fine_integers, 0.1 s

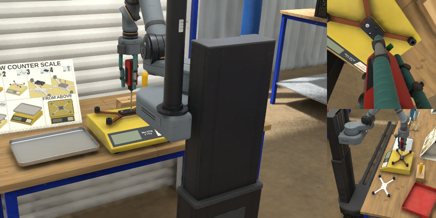R 534 19 216, -1 -1 -100, 100 1 -1, 49. Base. Camera -965 716 768, 80 -46 -37, -49 -87 3
53425,1884,21622,22032,22334,-196,4863,0,0,0

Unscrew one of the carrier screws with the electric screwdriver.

53425,1884,21722,22052,22368,-194,3917,0,13,0
